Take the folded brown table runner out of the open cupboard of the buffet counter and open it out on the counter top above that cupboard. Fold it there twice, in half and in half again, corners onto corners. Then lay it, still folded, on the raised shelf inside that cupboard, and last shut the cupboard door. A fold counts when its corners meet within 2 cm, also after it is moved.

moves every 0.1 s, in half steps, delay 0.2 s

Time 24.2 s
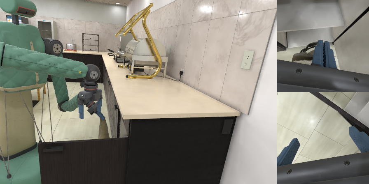C516 R445594453500600500552500585110e337510392 L447638535570571492489500401002e334655626

R498458502e506468504 L498460500e508460495
R498456502e506468504 L498458502e508460493
R498458502e506468504 L498458502e508460493
R498460500e506468504 L500460500e508460493
R498458500e506470504 L500458500e508460493
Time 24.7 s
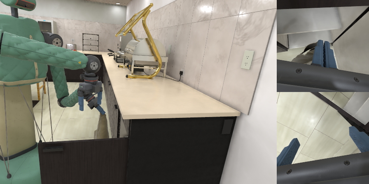C516 R445584453500600500552500585110e337499392 L447629535570571492489500401002e334644626

R498456502e506470504 L498458502e508460493
R498460502e508470505 L498460502e508460495
R498460502e508468505 L498460500e508460493
R500458500e506468506 L498458500e508460493
R498458500e506470504 L498458502e508460493
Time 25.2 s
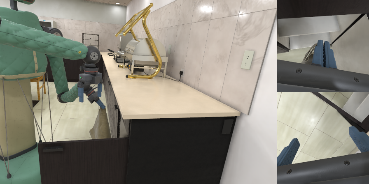C516 R445572453500600500552500585110e337488392 L447617535570571492489500401002e334633626

R498458502e506468504 L498458502e508460493
R498458502e508468505 L498458500e508460493
R498460502e508470505 L498462500e508460493
R498468500e508474505 L498468502e504460496
R498480500e508484505 L498480502e504470496
